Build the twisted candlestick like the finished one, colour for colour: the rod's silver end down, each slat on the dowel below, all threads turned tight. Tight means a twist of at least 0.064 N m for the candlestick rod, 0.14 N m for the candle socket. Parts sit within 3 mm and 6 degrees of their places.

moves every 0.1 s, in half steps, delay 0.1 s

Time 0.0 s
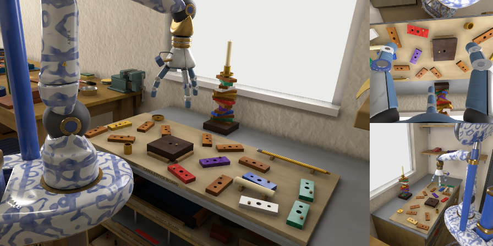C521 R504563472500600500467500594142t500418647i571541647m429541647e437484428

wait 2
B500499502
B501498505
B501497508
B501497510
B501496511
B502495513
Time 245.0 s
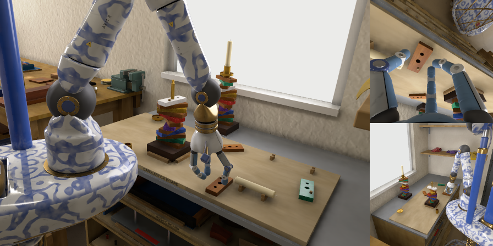C521 R527611435509599513419500559035t500444647i509505647m491505647e479479426

R498540496e537520479
R498528499
R498514499
hold
hold
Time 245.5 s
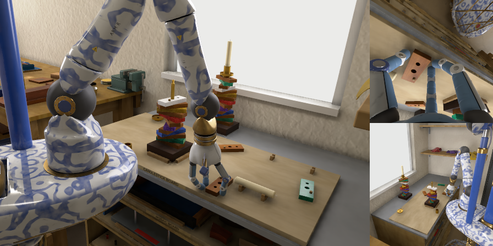C521 R526618435509599512419500559035t500444647i509505646m491505647e485482423

hold
Rt500520500i498499500m502499500
hold
Rt500519500
Rt500519498i498497499
Rt500520497i498493499m502495498
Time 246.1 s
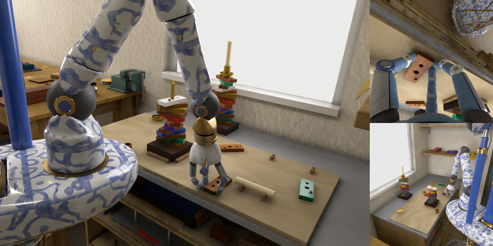C521 R526618435509599512419500559027t500458648i508508647m492507648e485482423

Ri497489498m503492497
Ri496484496m503488495
Ri494483493m504484493
Rm505484493
hold
hold
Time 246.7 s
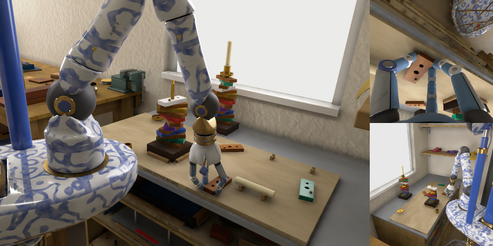C521 R526617435509599512419500559025t500458649i506506647m492505647e485482424

R502488501
R501470503e474484493
R493442510501498498500e446470491
R484418518501496498500e421460501
R473402535500494500500e401458510
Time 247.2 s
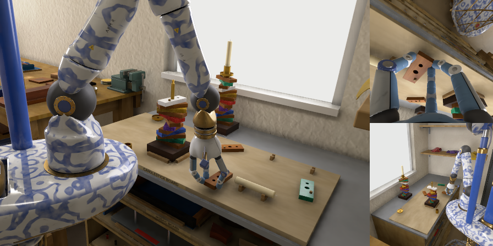C521 R526611436509599513419500558025t500457649i506506647m492505647e479479423

R464396548500490500500
R461394553500488500500
R460392555502486501500
R460394555502486501500
R459394557503484499500
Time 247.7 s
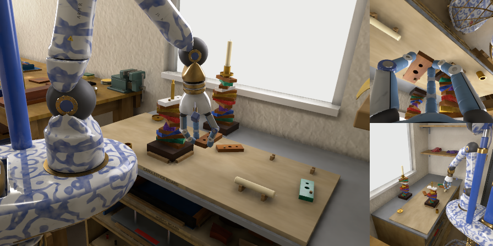C521 R517584447509599513414501551025t500457649i506506647m492505647e450470424

R458396558503484499500
R455398562502484501500
R453402565502484501500
R451404568502486501500
R450406570502486501500
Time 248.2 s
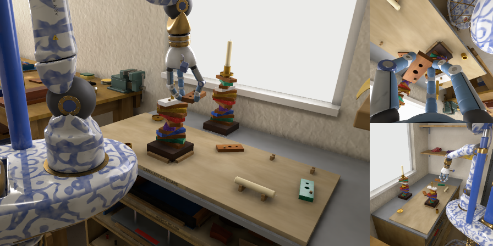C521 R505556463509598515408503539025t500457649i506506647m492505647e429470420

R451410568502486501500
R452416567502488501500
R458430558502490501500
R470452543
R482468529502496501500
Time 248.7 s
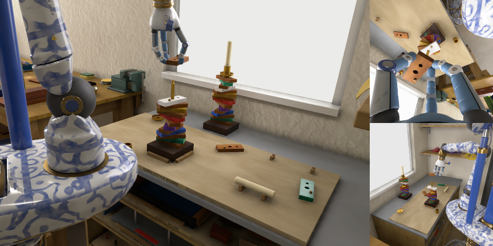C521 R492534480508598516404503529025t500457649i506506647m492505647e424471418

hold
R498496503
R500500500502500501500
hold
hold
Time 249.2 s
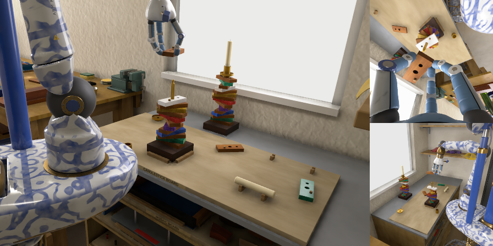C521 R490530483507598517404503527025t500457649i506506647m492505647e425471418

R500510500
R502524501
R502546501498500499500
R501562503497500498500
R501570503497500498500
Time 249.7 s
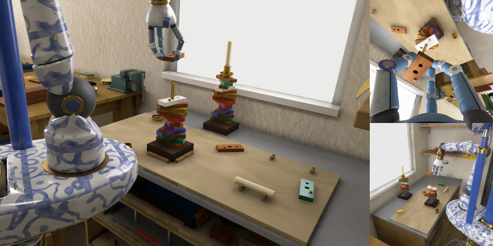C521 R490535483507598516404503527025t500457649i506506647m492505647e425471418

R502566501
R500558500
R500548500
R500530500
R500518500
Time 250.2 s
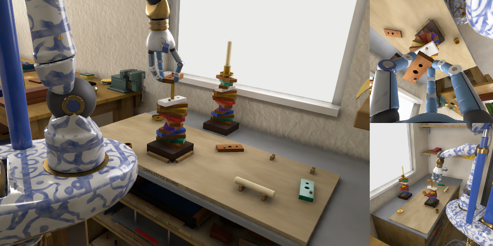C521 R490552484508599515404504527025t500457649i506506647m492505647e428470420

hold
R500502500
hold
hold
R500496500498500499500
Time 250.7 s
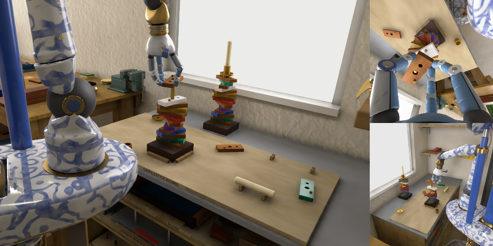C521 R490554484509598515404504527025t500457649i507505647m492504646e428470420

R501492498
R501494498498500499500
hold
R501500498
R501502498
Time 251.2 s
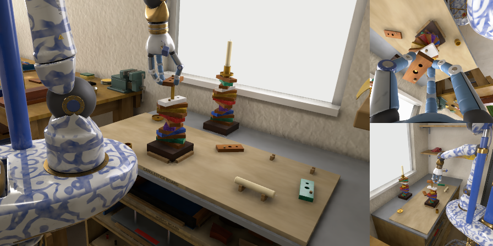C521 R490553483509599514404505527025t500457649i507505647m492504647e428470420

R500504500
R500504500
R500504500
hold
hold
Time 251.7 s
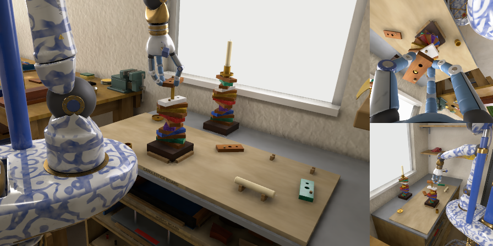C521 R490554483509599514404505527025t500457649i507505647m492504647e428470420

hold
R500508500497500501500
R500518500494500501500
R501532503494500501500
R501542503494502501500
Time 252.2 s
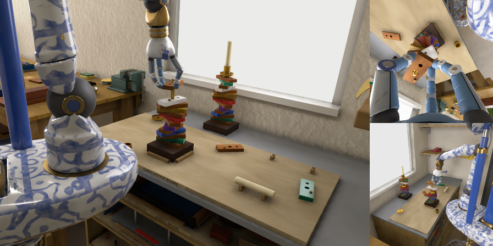C521 R490557483509599511404505527025t500457649i507505647m492504647e430470421

R500538500496500502500
R500528500499500502500
R500518500
R500514500503502499500
R500512500504502498500
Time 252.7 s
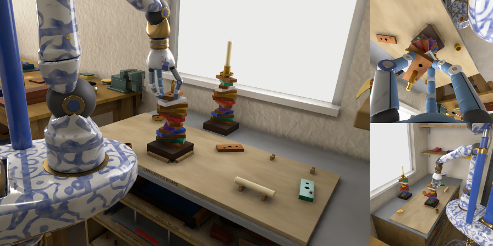C521 R490565484508599509404505528025t500457649i506505647m492504647e435469423

R498510499504502498500
hold
hold
hold
Rt500510499i500499500m501500500
Rt500499500i499500500m501500500
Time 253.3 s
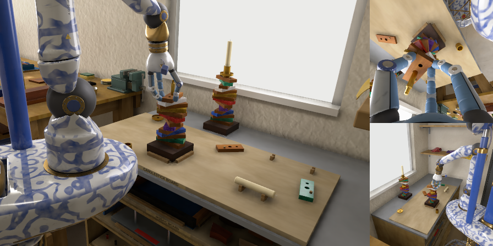C521 R490567484509599511404505529025t500456649i507506647m492505647e435469423

Ri501500500m499500500
Rt500498500i502499500m498499500
Rt500498499i503500499m497500499
R501498498t500498500i503501500m497501500
R499490494t500495498i512506499m488506499
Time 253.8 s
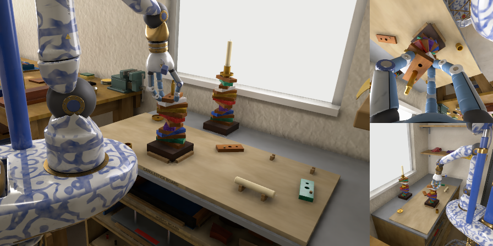C521 R490567483509599511404505529030t500453649i508507647m490506647e434469423

R494478484t500492498i520510499m480512500
R485464464t500488498i527514499m474515500
R476456442t500486499i526514500m475514500e422514469
R463452421500502500500t500487500i521512500m480512500
R462456411t500493500i513507500m488507500
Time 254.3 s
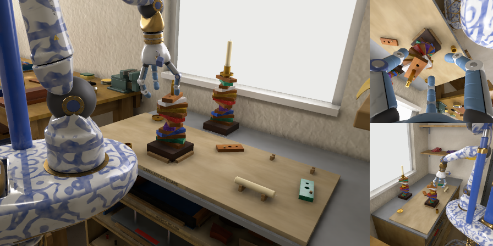C521 R487559474509599512405505529083t500438647i537522647m462522647e424471418

R507482416501504503500t500499500
R559514427t500502500
R594538444498504503500t500504500
R604546458t500504500
R606550469498502499500t500505500
